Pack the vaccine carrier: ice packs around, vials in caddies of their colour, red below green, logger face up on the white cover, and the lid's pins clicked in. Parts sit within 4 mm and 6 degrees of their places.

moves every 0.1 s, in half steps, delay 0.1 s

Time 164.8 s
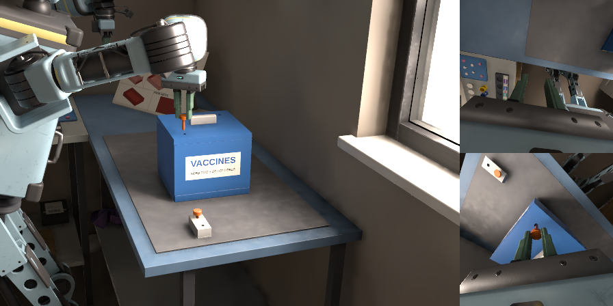C520 R473615622500600500404500530020e471552545 L399597731500600501532500405035e334570763

R502522501
R500524500
R500524500
R500524500
R503524499
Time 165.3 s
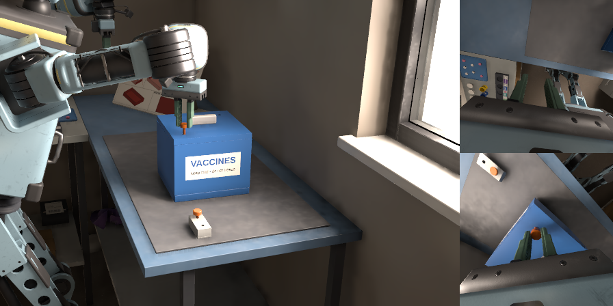C520 R473621622500600500404500530020e472555546 L399597731501600501532500405035e334570763

R503530499
R500530500
R501538498
R501542498
R501530498
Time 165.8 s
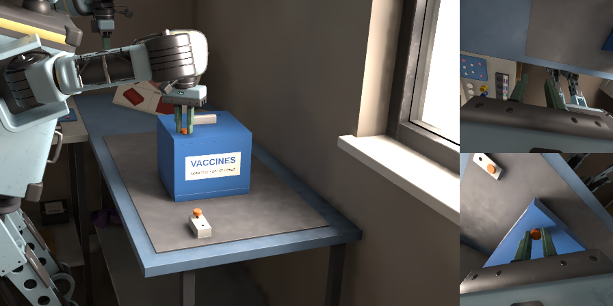C520 R474626622501600500404501530020e473557546 L399597731500600501532500405035e334570763

hold
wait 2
R500516500
R500510500
R500502500
R500498500
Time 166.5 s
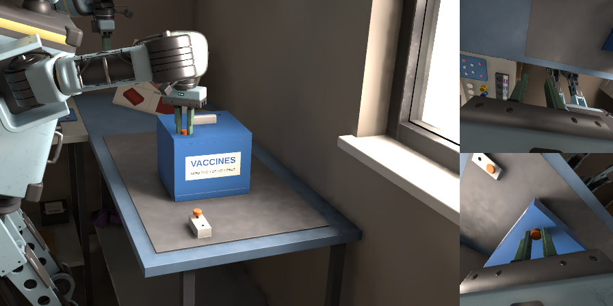C520 R474626622501600500405500530020e473558546 L399597731500600501532500405035e334570763

R500496500
hold
hold
R500500500
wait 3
R500500500500500500514
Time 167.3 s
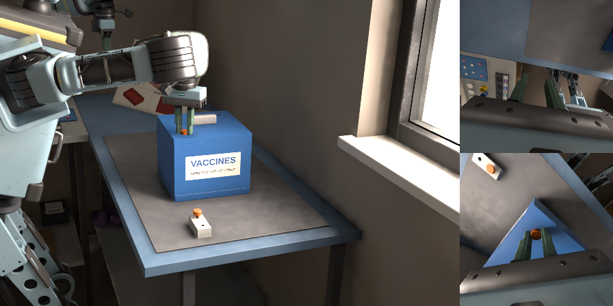C520 R474626622500600500404500530020e473558546 L399597731501600501532500405035e334570763

hold
hold
hold
R501492498
R500472494
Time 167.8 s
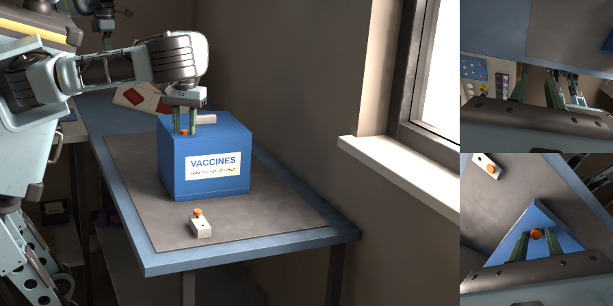C520 R474626622500600500404500529034e473558546 L399597731500600501532500405035e334570763

R506460479
R515468446
R521486418499500502503
R524500404
R524512404500500500503e465516415
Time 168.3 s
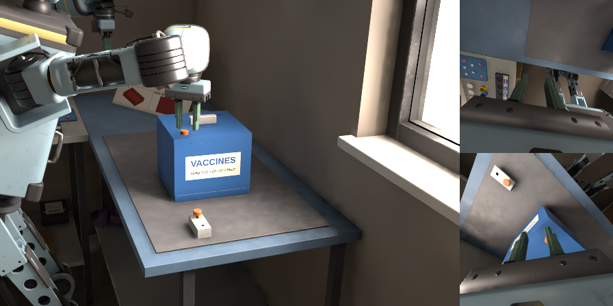C520 R477619609500600500404500530037e469556535 L399597731501600501532500405035e334570763

R523524406
R523536413
R522552421
R518566432
R515580448500500500503
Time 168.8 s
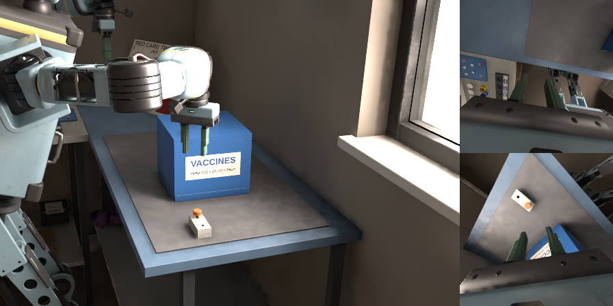C520 R483628585500600500404500529038e459564514 L399597731501600501532500405035e334570763

R511588464e489528483
R507592475
R505586485
R501574492
R501550498
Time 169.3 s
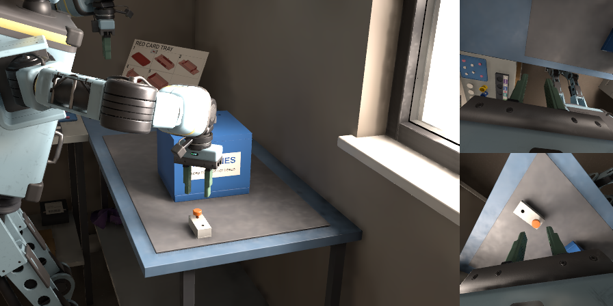C520 R486652577499600500404499529041e457573509 L399597731500600501532500405035e334570763

R500522500
hold
R500500500
hold
R500506500
R500518500
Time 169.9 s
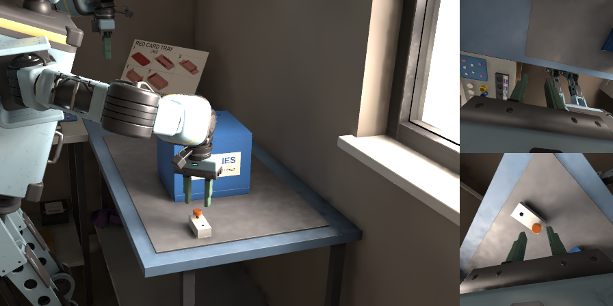C520 R486657576500600500404500529041e457575510 L399597731500600501532500405035e334570763

R498528499498500499500
R500528500
R501520503
R499510502
hold
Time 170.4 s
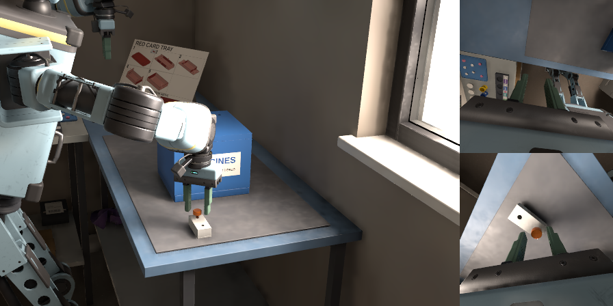C520 R485663577500600500404500529041e459578511 L399597731500600501532500405035e334570763

hold
R501500498500500500468
hold
R500500500
hold
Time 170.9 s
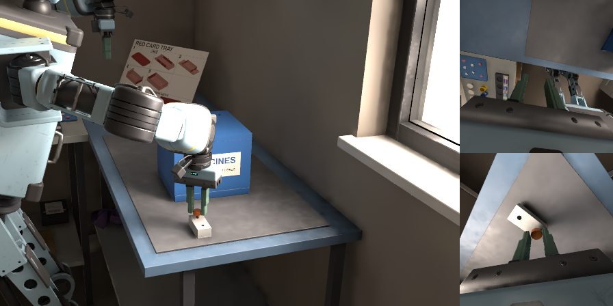C520 R485663576500600500404500529021e459578511 L399597731500600501532500405035e334570763

R500492500
R500474500
R500452500e494478494
R499436502e494472494
R499422508
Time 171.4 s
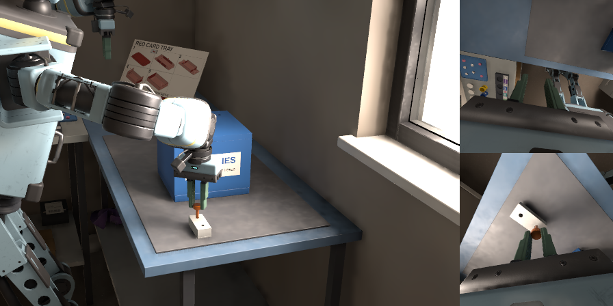C520 R485657577500600500404500529020e458575510 L399597731500600501532500405035e334570763

R501408520499500502500
R505402534
R504408548
R507416562e529454549
R509426576
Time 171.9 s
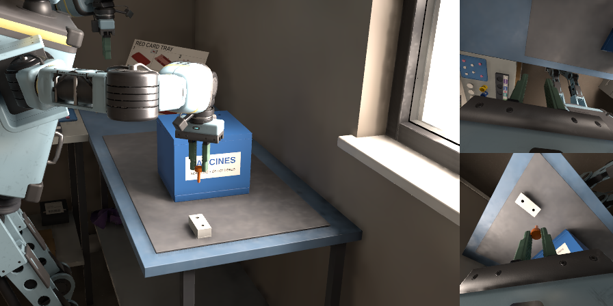C520 R486633584500600500404500529020e459567513 L399597731500600501532501405035e334570763

R509436586
R511450593
R511458600
R511468604
R511474604e523478595
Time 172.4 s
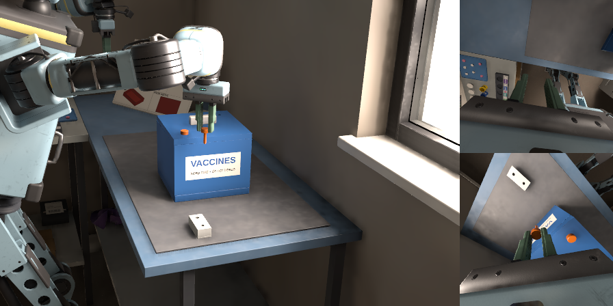C520 R489617608499600499404500529020e469557534 L399597731500600501532501405035e334570763

R511474604e517476602
R511474604
R511476604
R513478605
R511482604
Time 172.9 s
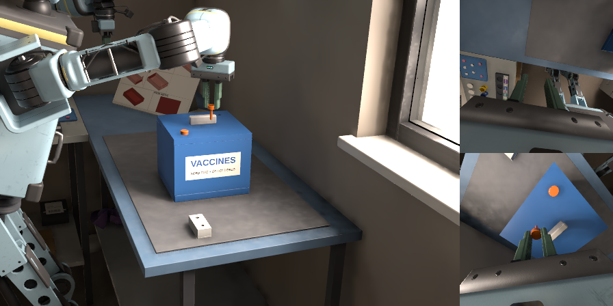C520 R492609637499600499404500530020e473552562 L399597731500600501532501405035e334570763

R511490604
R513504607503500499500
R511520593
R507536562
R506538530
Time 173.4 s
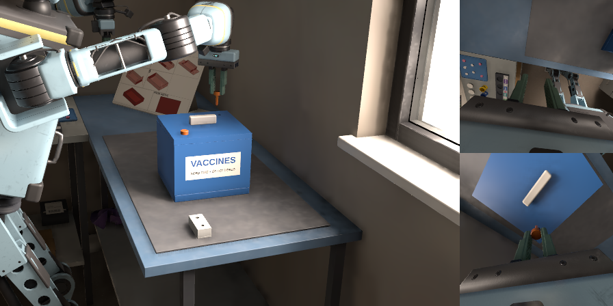C520 R495609665499600500404499530020e469555593 L399597731500600501532501405035e334570763

R505522510
R502506501
L500500500
hold
R502502501
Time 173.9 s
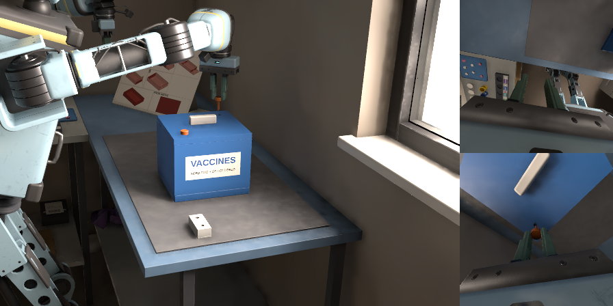C520 R496614669500600500404500529020e468559597 L399597731501600501532500405035e334570763

R504510501
R504516501
R503518499500498500500
R503520499
R500522500
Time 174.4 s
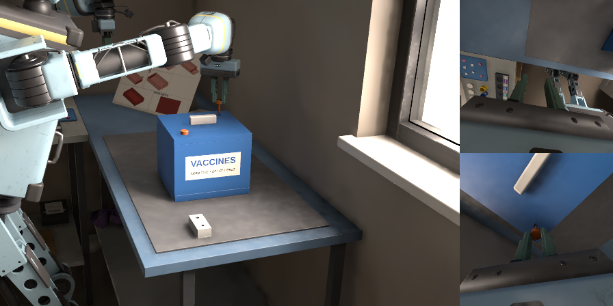C520 R496617669500600500404500529020e468560597 L399597731500600501532500405035e334570763

R500520500
R500520500
R500522500
R500524500
R500524500
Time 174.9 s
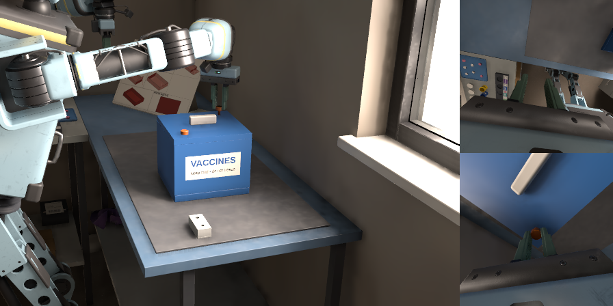C520 R497622669500600500404500529020e469563597 L399597731501600501532500405035e334570763

R500528500
R500534500
R500532500
R500530500
hold
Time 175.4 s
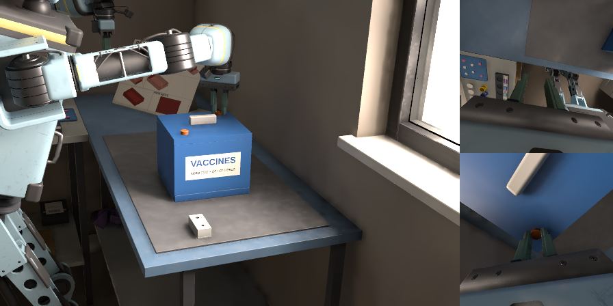C520 R496626669500600500404500529020e469565597 L399597731500600501532500405035e334570763

hold
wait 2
R502520501
R502512501
R502504501
R502498501
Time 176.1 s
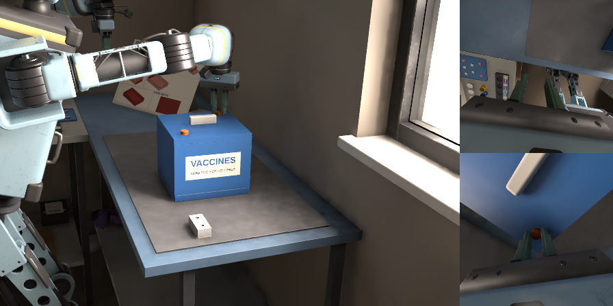C520 R496626669500600500404500529020e469565597 L399597731500600501532500405035e334570763

R502496501499500502500
hold
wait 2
R500500500
hold
hold
